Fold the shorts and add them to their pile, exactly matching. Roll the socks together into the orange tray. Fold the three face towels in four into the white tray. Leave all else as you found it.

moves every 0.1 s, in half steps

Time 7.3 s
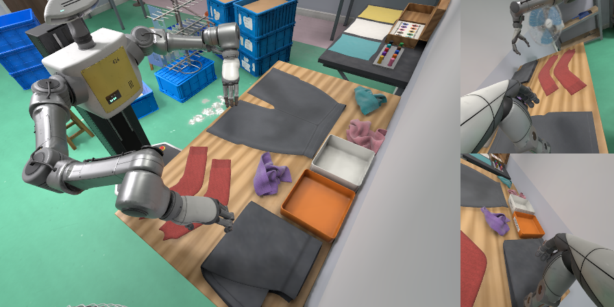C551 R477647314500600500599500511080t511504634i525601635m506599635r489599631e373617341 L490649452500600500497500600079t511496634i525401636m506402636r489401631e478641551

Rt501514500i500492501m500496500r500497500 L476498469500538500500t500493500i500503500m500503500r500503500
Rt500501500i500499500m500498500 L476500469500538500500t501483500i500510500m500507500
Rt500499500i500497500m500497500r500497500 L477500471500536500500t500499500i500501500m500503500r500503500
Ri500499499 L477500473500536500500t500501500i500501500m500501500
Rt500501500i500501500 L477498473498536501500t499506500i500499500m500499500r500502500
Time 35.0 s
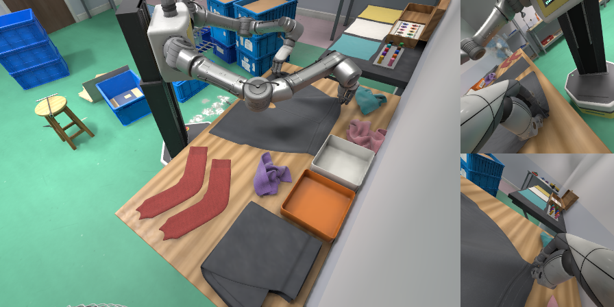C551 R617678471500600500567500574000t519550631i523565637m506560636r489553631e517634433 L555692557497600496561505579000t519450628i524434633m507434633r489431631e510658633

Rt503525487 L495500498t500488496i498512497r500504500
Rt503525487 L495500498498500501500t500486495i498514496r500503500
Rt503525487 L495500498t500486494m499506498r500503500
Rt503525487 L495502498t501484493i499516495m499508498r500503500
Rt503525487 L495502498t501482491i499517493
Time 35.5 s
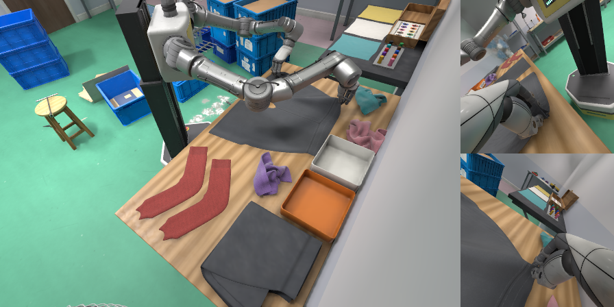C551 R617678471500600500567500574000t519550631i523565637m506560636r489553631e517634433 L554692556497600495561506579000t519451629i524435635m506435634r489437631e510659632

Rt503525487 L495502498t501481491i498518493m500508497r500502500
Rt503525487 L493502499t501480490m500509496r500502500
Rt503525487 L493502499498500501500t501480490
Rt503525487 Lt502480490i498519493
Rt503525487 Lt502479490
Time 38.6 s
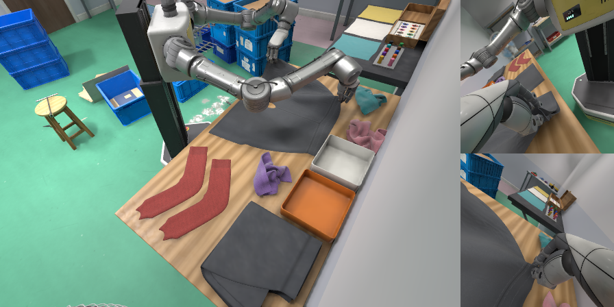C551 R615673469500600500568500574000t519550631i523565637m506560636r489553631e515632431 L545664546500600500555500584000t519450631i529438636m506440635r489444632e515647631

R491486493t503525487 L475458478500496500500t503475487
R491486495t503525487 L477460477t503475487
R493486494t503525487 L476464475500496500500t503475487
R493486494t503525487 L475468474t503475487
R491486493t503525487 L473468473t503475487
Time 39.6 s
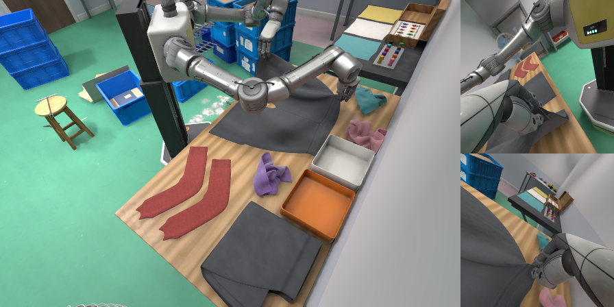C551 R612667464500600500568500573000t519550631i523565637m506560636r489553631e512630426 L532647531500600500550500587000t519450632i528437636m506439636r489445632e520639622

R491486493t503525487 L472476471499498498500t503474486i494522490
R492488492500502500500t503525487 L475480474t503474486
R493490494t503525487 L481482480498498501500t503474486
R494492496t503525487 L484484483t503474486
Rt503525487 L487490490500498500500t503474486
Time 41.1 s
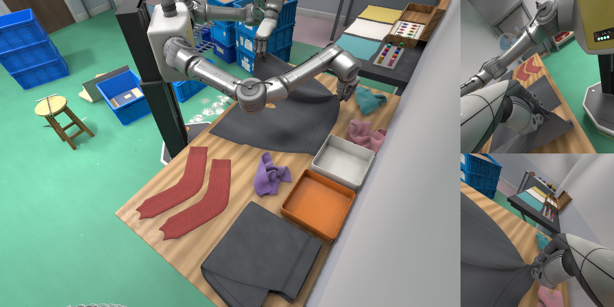C551 R611665462500600500569500572000t519550631i523565637m506560636r489553631e510628424 L527643524500600500548500588000t519450632i529438636m506439636r489445632e521635617

Rt503525487 Lt503474486
Rt503525487 Lt503474486
Rt503525487 Lt503474486 B499499500
Rt503525487 Lt503474486 B494493500
Rt503525487 Lt503474486 B485482501
Rt503525487 Lt503474486 B475470501
Rt503525487 Lt503474486 B467462501
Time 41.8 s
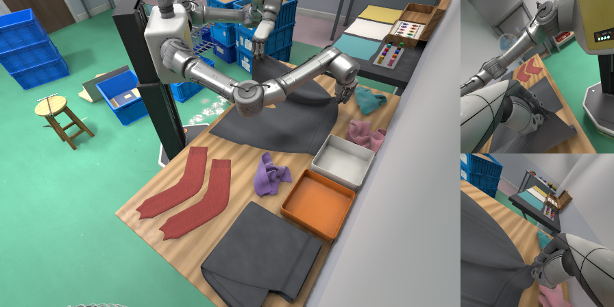C551 R606665457499600499569501572000t519550631i523565637m506560636r489553631e506628417 L523643518500600499548501588000t519450632i529438636m506439636r489445632e516635610

Rt503525487 Lt503474486 B461456501
Rt503525487 Lt503474486 B459453501
Rt503525487 Lt503474486 B460454501
Rt503525487 Lt503474486 B464459501
Rt503525487 Lt503474486 B470465501
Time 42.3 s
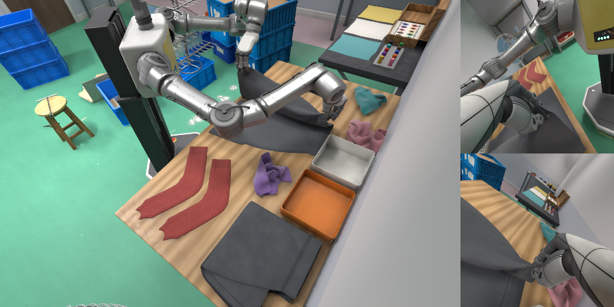C551 R588665431500600500569500573000t519550631i523565637m506560636r489553631e489629393 L504643492500600500548500588000t519450632i529438636m506439636r489445632e498635586

Rt503525487 Lt503474486 B479474500
Rt503525487 Lt503474486 B488486500
Rt503525487 Lt503474486
Rt503525487 Lt503474486
Rt503525487 Lt503474486
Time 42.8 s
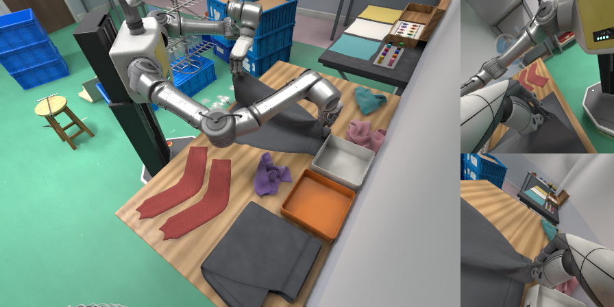C551 R584665425500600500569500573000t519550631i523565637m506560636r489553631e484629386 L500643486500600500548500588000t519450632i529438636m506439636r489445632e493635579

Rt503525487 Lt503474486
R493496494t503525487 Lt503474486
Rt503525487 Lt503474486
Rt503525487 Lt503474486
Rt503525487 Lt503474486
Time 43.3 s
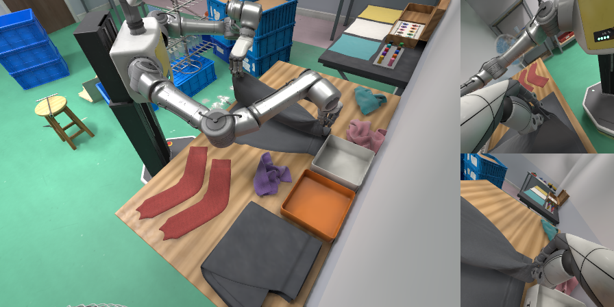C551 R583665424500600500569500573000t519550631i523565637m506560636r489553631e483628386 L499643485500600500548500588000t519450632i529438636m506439636r489445632e493635578

Rt503525487 Lt503474486
Rt503525487 Lt503474486
Rt503525487 Lt503474486
Rt503525487 L496498502t503474486
R496500502498500496500t503525487 L492504497502500499500t503474486
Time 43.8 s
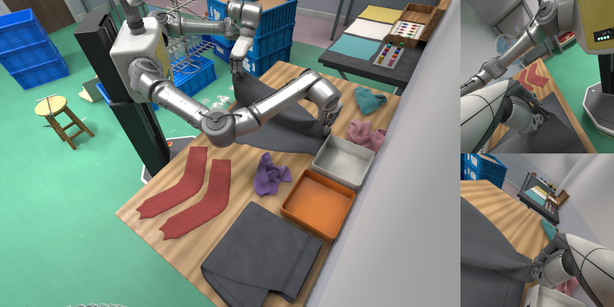C551 R583665424500600500569500573000t519550631i523565637m506560636r489553631e483628386 L499643485500600500548500588000t519450632i529438636m506439636r489445632e493635578

R494502501499498492500t503525487 L490508491t503474486
R492504497497498488500t503525487 L485512485503502497500t503474486
R489506496498496486500t503525487 L481514482505502496500t503474486
R489508496497496484500t503525487 L481518480505502496500t503474486
R489508496497496482500t503525487 L480518478506502498500t503474486
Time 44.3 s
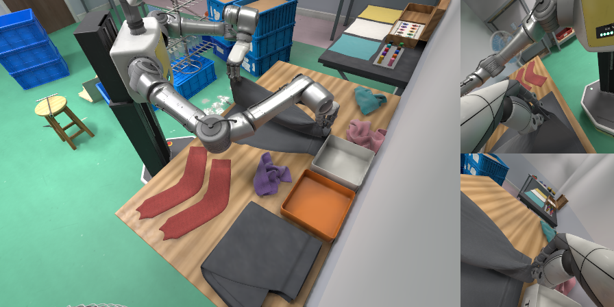C551 R582667423510599498567494574000t519550631i523565637m506560636r489553631e478631381 L496647481502600503549496587000t519450632i529438636m506439636r489445632e493636575

R489508496497496482500t503525487 L479520476507502497500t503474486
R489510496497496482500t503525487 L476522475507502495500t503474486
R489512494497496482500t503525487 L475524474507504495500t503474486
R489512494498496481500t503525487 L476526475507504495500t503474486
R491512493499496483500t503525487 L475526474507502495500t503474486
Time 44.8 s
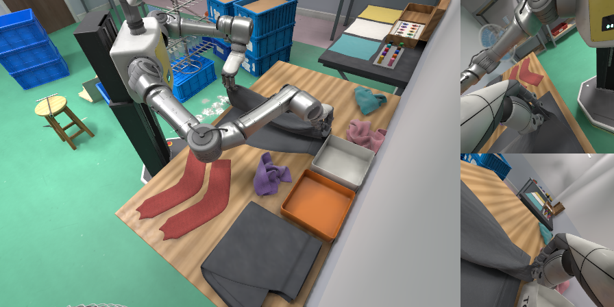C551 R581670421527596496562486577000t519550631i523565637m506560636r489553631e471635375 L491653475506599510551489585000t519450632i529438636m506439636r489445632e494636568

R491512495500496485500t503525487 L476526475505502496500t503474486e502490480
R491512495501496487500t503525486 L477526477505502496500t503474486e504476485
R491512495502496488500t503525486 L481528480507502495500t503474486e503482481
R493514494502498490500t503525487 L481530480507504495500t503474486e500498474
R493516494503498492500t503525487 L482532477507504495500t503474486i492521491e498506470
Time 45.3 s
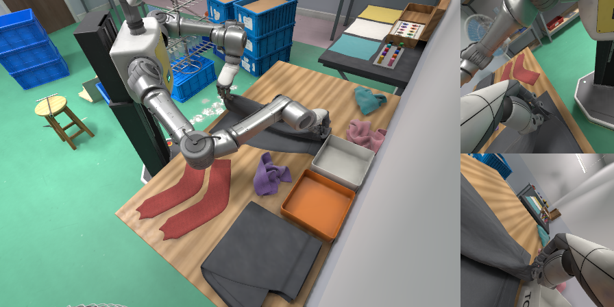C551 R580674420537593498558479579000t519550631i522565637m506560636r489553631e465638371 L487660469509598515551482584000t519450632i529438636m506439636r489445632e494633562

R493516494504498494500t503525487 L482536479507502495500t503474486e497510473
R493518494506498493500t503525487 L480538478507502495500t503474486
R493518494506498493500t503525487 L481542480507504495500t503474486i497523490
R493522494506498493500t503525487 L480546478508504494500t503474486i498524490
R493520494507498495500t503525487 L482546479508504494500t503474486
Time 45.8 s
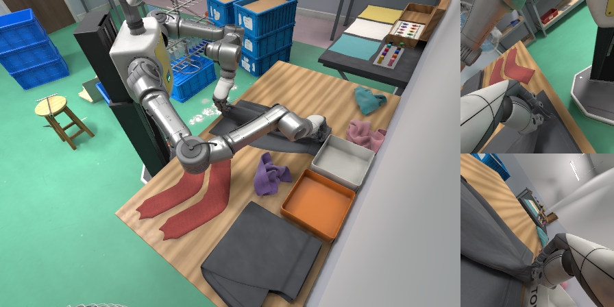C551 R579679418542591503555472579000t519550631i522565637m506560636r489553631e461642369 L483670463514597522553474581000t519450632i528437636m506440636r489445632e493636554

R494520496507498495500t503525487 L482544479507504495500t503474486i491520491r500501500
R494520496504498494500t503525487 L483542481506502493500t503473486i489518492
R494518496504500494500t503525487 L484542483506502493500t503474486
R494516496505500496500t503525487 L485538485507502495500t503474486
R495514498505498496500t503525487 L486532487505504496500t503474486i491521491
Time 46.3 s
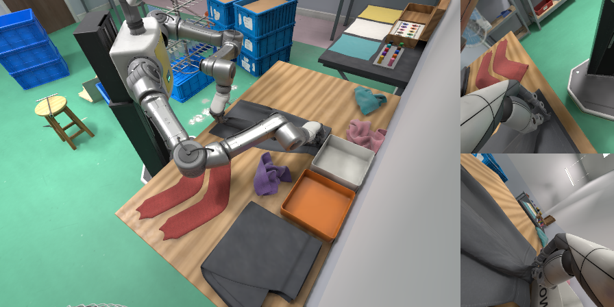C551 R578685416546588508553465577000t519550631i522565637m506560636r489553631e458646368 L479683457520594529554465577000t519449632i530439636m506440636r489446632e491639547

R496512500503498497500t503525487 L489526490503502497500t503474486
R497508499503500497500t503525487 L491520493503502497500t503474485
R498502501t503525487 L495510498t503474486i495524490
Rt503525487 Lt503474486
Rt503525487 Lt503474486i498525489
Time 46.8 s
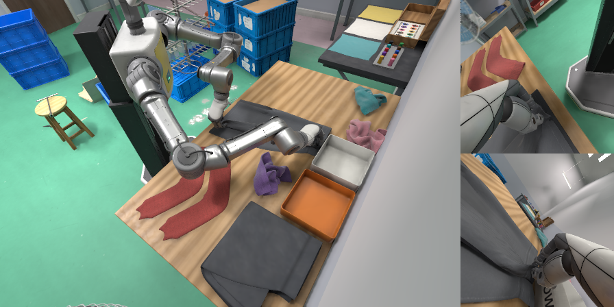C551 R578687416548587510551462577000t519550631i522565637m506560636r489553631e457648368 L478688456522593530554462575000t519449632i517435637m505441635r489446632e491640544

Rt503525487 Lt503474486
Rt503525487 Lt503474486
R498498501t503525487 Lt503474486i490521491
Rt503525487 Lt503474486i489518492m500512494
R500494504498500501500t503525487 L501492508t503474486i490520491
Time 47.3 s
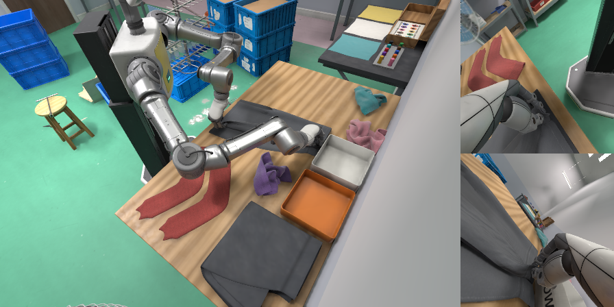C551 R578687416548587510551462577000t519550631i522565637m506560636r489553631e457648368 L478688456522593530554463575000t519449632i529437637m506440636r489446632e491640544

R503488512497500503500t503525487 L508480518496498502500t503474486i493523490
R508480518495502504500t503525487 L515466530495498504500t503474486i495524489
R510474524493502505500t503525487 L524456540493498505500t503474486
R511470526493502505500t503525487 L527450547493498505500t503473485
R512466528492502506500t503525487 L529446553492496506500t503473485m500510495
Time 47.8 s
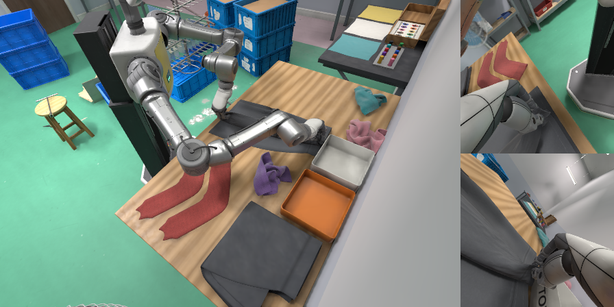C551 R580683420544589506554468578000t519550631i522565637m506560636r489553631e462645370 L482679463519595526554468578000t519450632i518435637m506442635r489446632e493638553

R515464529492504508500t503525487 L530442555492496506500t503473485
R515466530492504508500t503525487 L532442554492496508500t503473485i503526489
R516468532492502508500t503525487e539480525 L532446554492496508500t503473486
R516472532492502508500t503526487 L531450552492496506500t503473486
R516472532492502508500t503526487 L530456550492496506500t503473485i492522490r500501500
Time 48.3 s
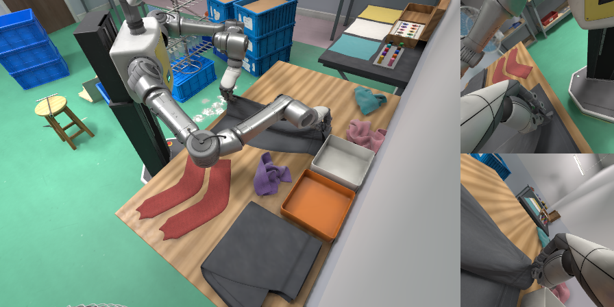C551 R584676427538593499558477579000t519550632i522565637m506560636r489553631e470640375 L491666476512597519553477582000t519449632i531440636m507440636r489446632e494634569

R516476532495504509500t503526486 L530460548492498506500t503473485i490520491
R519476533495504509500t503525486i498473488 L530462550492496506500t503474485
R523476538496502511500t503525486 L531464552490496507500t503474486i492521491
R526476541497502512500t503525486 L532464554490496507500t503473486i498526489
R526478541497504512500t503525487i491476490m499487494 L533464556490496507500t503473486
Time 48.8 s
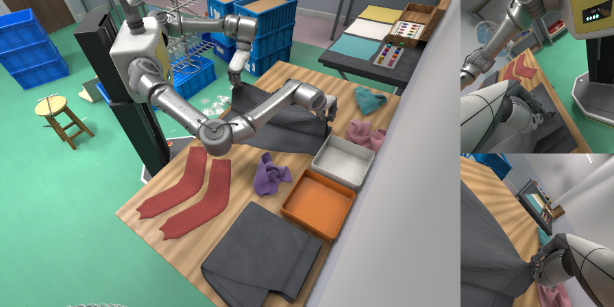C551 R590670436529596494561486578000t519550631i531561636m507561636r489553631e481637385 L499656489507599510551488585000t519449632i527438637m507440636r489447632e493633583

R526478539497504512500t503525486i490478490 L533466551490496507500t503474486i494523490
R525478537497502512500t503526486 L530470548492496506500t503473485i496525489
R523480534498502510500t503526486i489480491r500499500 L525472544493496505500t503473485
R519484529499504507500t503526486 L523476538493496505500t503473485
R514488522499502507500t503526486 L517482530495498504500t503473485
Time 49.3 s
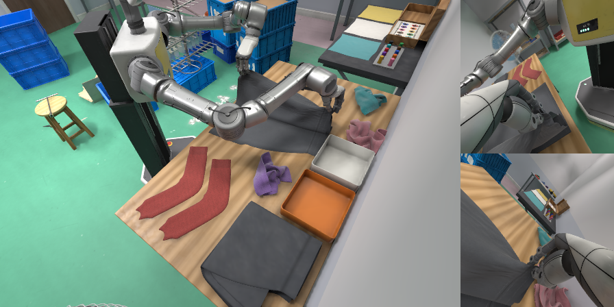C551 R596666444518598492564494576000t519550632i532559636m506561637r489552631e491632397 L507649500501600502548498587000t519449632i527437637m507440636r489447632e490632593

R509490516t503526486 L511488521496498502500t503473485m499513493
Rt503526486 Lt503473485
R496498502t503526486 L495498498t503473485
R491502493500500496500t503526486 L488504488504502498500t503473485
R486506487501500493500t503526486 L482512479505504496500t503473485
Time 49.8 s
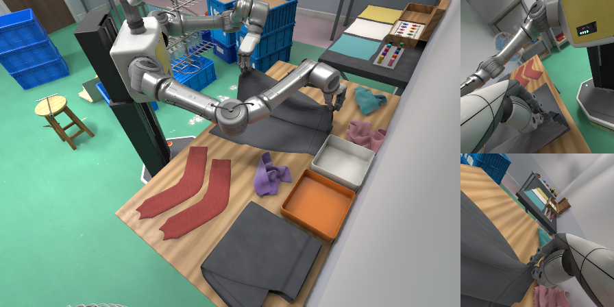C551 R597666446517598491565496576000t519550632i532559636m506561637r489552631e493631399 L508648502500600501548499588000t519449632i527438637m507440636r489447632e490632594

R482510479500498491500t503526486 L477520471507504495500t503473485
R479514476502498488500t503526486 L472524466508502494500t503473485
R476514475503496488500t503526486 L470526461510504493500t503473485
R475516474503496488500t503526486 L467528458510504493500t503473485
R475518472503496486500t503526486 L466532456510504493500t503473485
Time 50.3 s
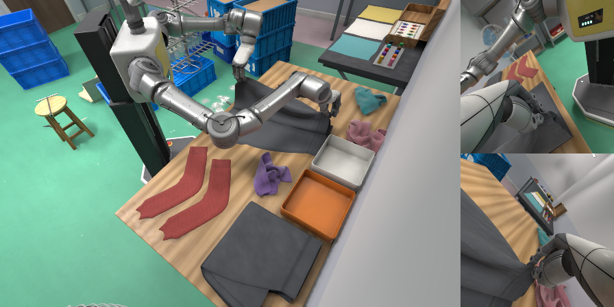C551 R593669439527596494562488578000t519550632i532559636m506561637r489552631e485636389 L501655493505599509551489586000t519449632i527438637m507440636r489447632e492633585

R475520472503498486500t503526486 L467532458510504493500t503473485
R477518473503498488500t503526486 L467532458510504493500t503473485
R481518476503496492500t503526486 L468532461508504492500t503473485
R482518477503496492500t503526486 L470532465508504494500t503473485
R482516479505498491500t503526486 L472534466507504495500t503473485
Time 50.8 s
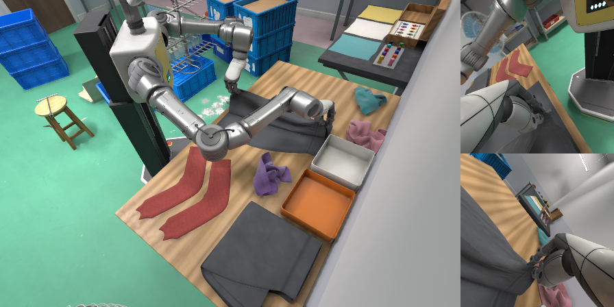C551 R588674433536593497558480579000t519550632i532559636m506561637r489552631e475641380 L495663483511598517553480583000t519449632i527438637m507440636r489447632e494634574

R482518477506498493500t503526486 L472536464507502495500t503473485
R482520479506498493500t503526486 L472540464506502493500t503473485
R484522479508498492500t503526486 L472544464508504492500t503473485
R484524479508498492500t503526486 L472546464508504494500t503473485
R484522479506498493500t503526486 L472546464507502495500t503473485
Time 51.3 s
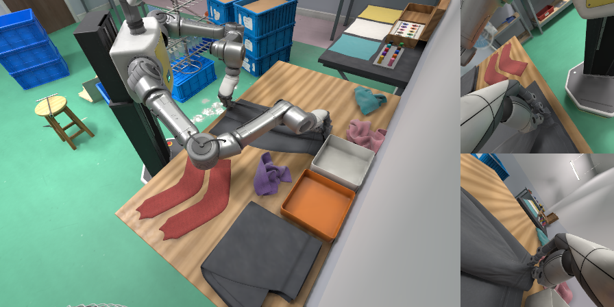C551 R584681427543590504555471578000t519550632i532559636m506561637r489552631e468645375 L488675472516595525554470579000t519449632i527438637m507440636r489447632e494637563

R483522481506498493500t503526486e481508486 L472546466507502495500t503473485
R484522483507498495500t503526486 L474542470507504495500t503473485
R487518484507498495500t503526486 L477538473505502496500t503473485
R490516487505498496500t503526486 L482532477502502495500t503473485
R492512491503498497500t503526486 L484526483503502497500t503473485
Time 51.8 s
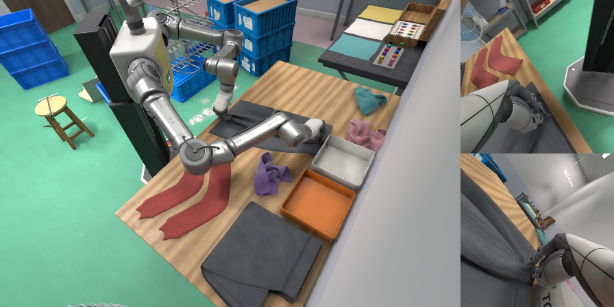C551 R581686422547588509552464577000t519550632i532559636m506561637r489552631e462647371 L482686464521593530554464576000t519449632i527438637m507440636r489447632e492640553

R493506494501500497500t503526486 L486514488t503473485
R495502498501500497500t503526486 L492506497t503473485
Rt503526486 L496500502499500498500t503473485
Rt503526486 Lt503473485
Rt503526486 Lt503473485
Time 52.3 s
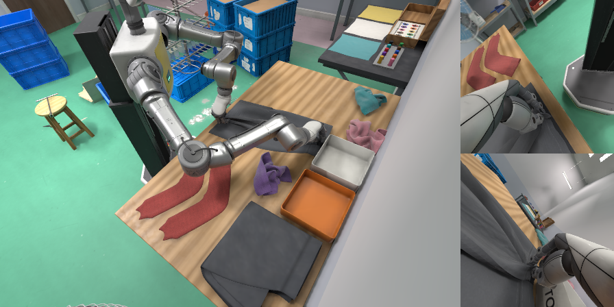C551 R581688421548587510551462577000t519550632i532559636m506561637r489552631e461648371 L481688463522593531554462575000t519449632i527438637m507440636r489447632e492641551

Rt503526486 Lt503473485
Rt503526486 Lt503473485
Rt503526486 Lt503473485
Rt503526486 Lt503473485
Rt503526486 Lt503473485
Rt503526486 Lt503473485
Rt503526486 Lt503473485
Rt503526486 Lt503473485
Rt503526486 Lt503473485
Rt503526486 Lt503473485
Rt503526486 Lt503473485
Rt503526486 Lt503473485
Rt503526486 Lt503473485
Rt503526486 Lt503473485
Rt503526486 Lt503473485
Rt503526486 Lt503473485
Rt503526486 Lt503473485
Rt503526486 Lt503473485
Rt503526486 Lt503473485
R499494503498500501500t503526486 L500494504t503473485
R501486506t503526486 L504482509498500501500t503473485
R502478510497502503500t503526486 L508468514495498504500t503473485
R504472514495502504500t503526486 L511456519495498504500t503473485
R506468513493502505500t503526486 L512448523495498504500t503473485
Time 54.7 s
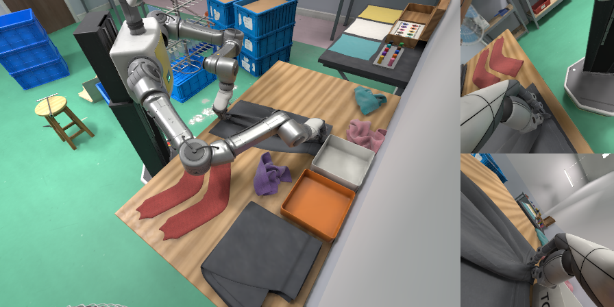C551 R582684422546588508553465578000t519550632i532559636m506561637r489552631e463646371 L483682465520594528554465577000t519449632i527438637m507440636r489447632e493639554

R506464513493502505500t503526486 L513442525493498505500t503473485
R506460515494502507500t503526486 L516440526493498505500t503473485
R507460517492502508500t503526486 L516438528493496505500t503473485
R508462518492502508500t503526486 L517438530493496505500t503473485
R508464518493502505500t503526486 L518440531492496506500t503473485
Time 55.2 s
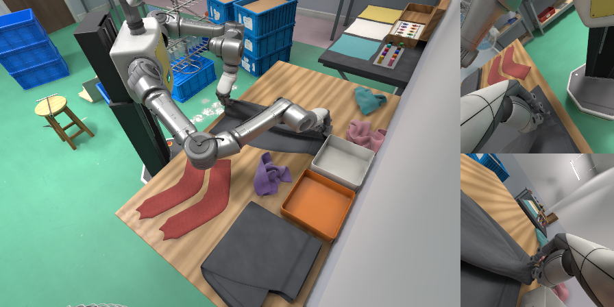C551 R584676425541591502556473579000t519550632i532559636m506561637r489552631e468641374 L487667471515596523553472580000t519449632i527438637m507440636r489447632e494633562

R509466520493502505500t503526486 L519446533492498506500t503473485
R509470520494502507500t503526486 L519452533493498505500t503473485
R510474522494502507500t503526486 L521458533493498505500t503473485
R513476525494502507500t503526486 L521464534493496505500t503473485
R515478529497504508500t503526486 L524468540493496505500t503473485
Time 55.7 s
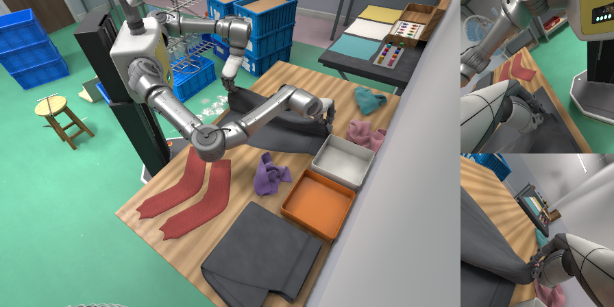C551 R587669430535593497559481579000t519550632i532559636m506561637r489552631e475637378 L492656479510598516553481583000t519449632i527438637m507440636r489447632e494630572

R519480533497504508500t503526486 L529468546493496503500t503473485
R520482537497502508500t503526486 L530470550491498504500t503473485
R524482540496502511500t503526486 L531470552492498506500t503473485
R526482539498502510500t503526486 L532472554492496506500t503473485
R526482541498504510500t503526486 L532474554493496505500t503473485
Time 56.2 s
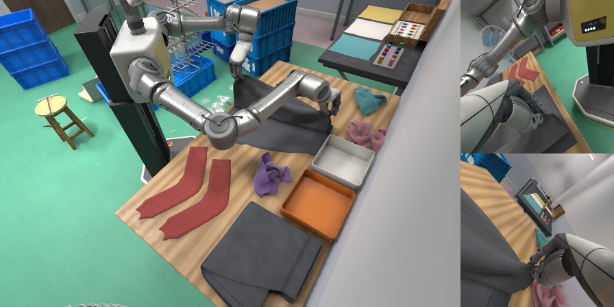C551 R592665438528596494562487578000t519550632i532559636m506561637r489552631e485634389 L500649490506599510551489585000t519449632i527438637m507440636r489447632e493630584

R525484542498504510500t503526486 L532476554493496505500t503473485
R525484542498502510500t503526486 L531476552493496505500t503473485
R523486538499502507500t503526486 L530478548493498503500t503473485
R521488534499502507500t503526486 L525482542494498502500t503473485
R516490528498502505500t503526486 L522484536494498502500t503473485
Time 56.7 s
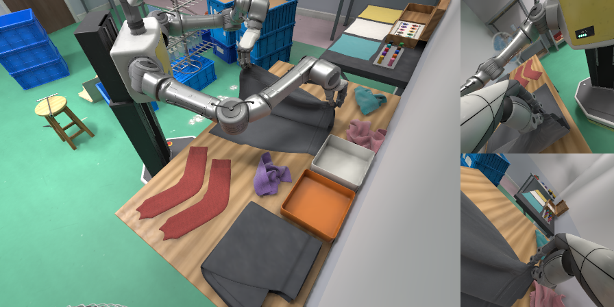C551 R599662449518598492564494576000t519550632i532559636m506561637r489552631e494630402 L509643504502600502549497587000t519449632i527438637m507440636r489447632e490630593

R512490523498502505500t503526486 L515486530497498503500t503473485
R507492517t503526486 L510488522t503473485
Rt503526486 L502494510498500501500t503473485
Rt503526486 Lt503473485
Rt503526486 Lt503473485
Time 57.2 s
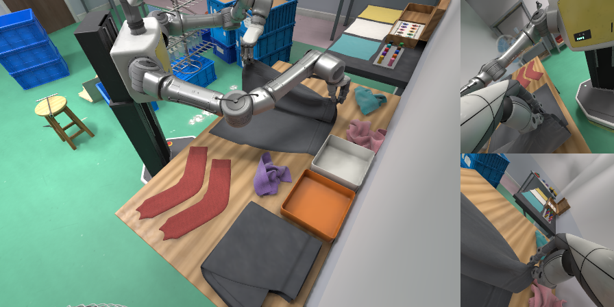C551 R601661452516598491565497576000t519550632i532559636m506561637r489552631e497628407 L511641508500600500548500588000t519449632i527438637m507440636r489447632e489630596

Rt503526486 L498498501t503473485
Rt503526486 Lt503473485
Rt503526486 Lt503473485
Rt503526486 Lt503473485
Rt503526486 Lt503473485
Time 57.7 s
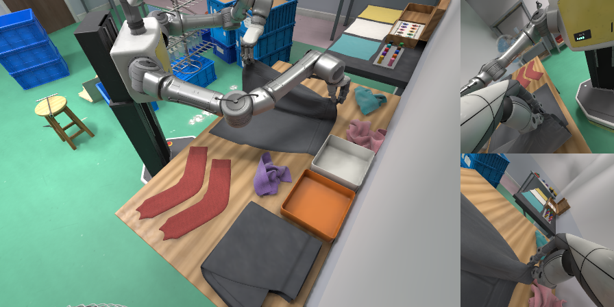C551 R601661452516598491565496576000t519550632i532559636m506561637r489552631e497628407 L512641508500600500548500588000t519449632i527438637m507440636r489447632e489630596

Rt503526486 Lt503473485
Rt503526486 Lt503473485
Rt503526486 Lt503473485
Rt503526486 Lt503473485
Rt503526486 Lt503473485
R495496498t503526486 L495500498t503473485
R488496488t503526486 L488504488501500497500t503473485
R482498477501498497500t503526486 L479510476503500497500t503473485
R476498469502498495500t503526486 L472514466504502498500t503473485
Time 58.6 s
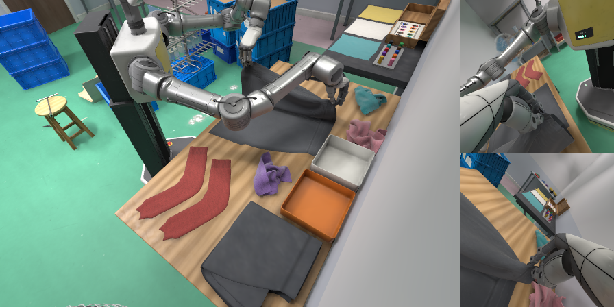C551 R599661449517598492564495576000t519550632i532559636m506561637r489552631e496629404 L509643505501600501548498588000t519449632i527438637m507440636r489447632e490630594

R474496465503498492500t503526486 L471516463506502498500t503473485
R473498464501498493500t503526486e473502457 L470518461505502496500t503473485
R473500468501498493500t503526486e472504460 L470518461505502496500t503473485
R475500472501498493500t503526486 L470518461505502496500t503473485
R476504475501498493500t503526486 L467518460505502496500t503473485
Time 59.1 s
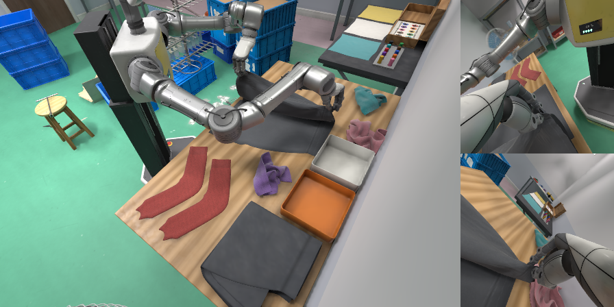C551 R593662440524597493563490577000t519550632i532559636m506561637r489552631e488631392 L502648494504600507550492586000t519449632i527438637m507440636r489447632e492631587

R478508475501500493500t503526486 L468518457505502496500t503473485
R478512475502500490500t503526486 L468518457507502495500t503473485
R479514476502498490500t503526486 L467518458507502495500t503473485
R479516476502498490500t503526486 L467520458507502495500t503473485
R480516478502498490500t503526486 L470522461507502495500t503473485
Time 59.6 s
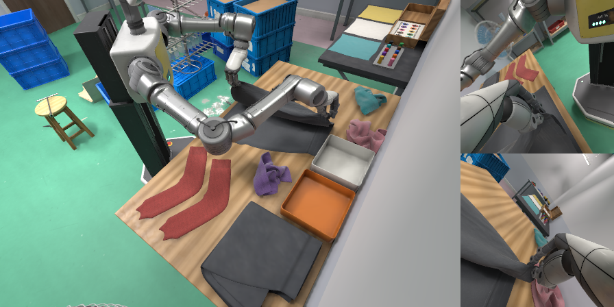C551 R589666434532595496561483578000t519550632i532559636m506561637r489552631e480634383 L495654483508599513551485585000t519449632i527438637m507440636r489447632e494631577

R482518477502498490500t503526486 L471524463507504495500t503473485
R482520477503498492500t503526486 L472528464507504495500t503473485
R482522477503498492500t503526486 L472532464507502495500t503473485
R482524477505496491500t503526486 L472534466507502495500t503473485
R482526477505496491500t503526486 L473536468507502495500t503473485
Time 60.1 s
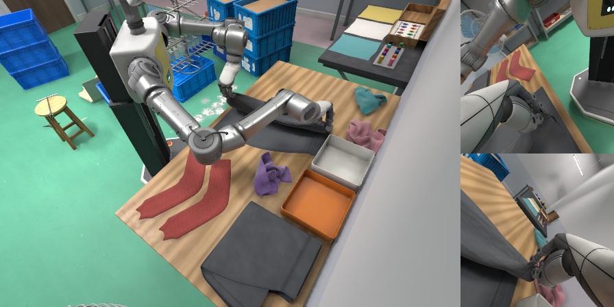C551 R585672427540592500557476578000t519550632i532559636m506561637r489552631e471639376 L488662473512597520552477582000t519449632i527438637m507440636r489447632e494632566

R482526479505498491500t503526486 L476538469507502495500t503473485
R484528483505498491500t503526486 L477540471507502495500t503473485
R487526484506498493500t503526486 L478540475505502496500t503473485
R489524485505498496500t503526486 L480540478505504496500t503473485
R490524487505498496500t503526486 L484542483505504496500t503473485
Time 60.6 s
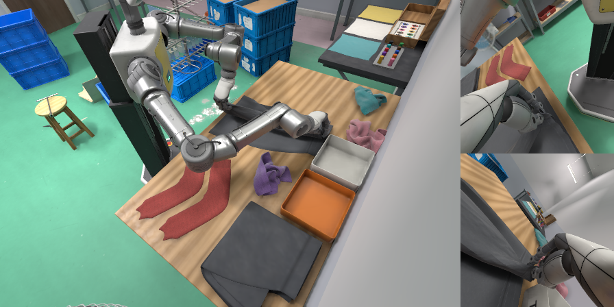C551 R582678423545589504554469578000t519550632i532559636m506561637r489552631e465643372 L484672467516596525553471580000t519449632i527438637m507440636r489447632e494635557

R489524490505498496500t503526486 L485542485505502496500t503473485
R492522491505498496500t503526486 L485542485505502496500t503473485
R492522492t503526486 L485542485507504495500t503473485
R492522492504500498500t503526486 L488540488505504496500t503473485
R493520494504500498500t503526486 L489536490503502497500t503473485
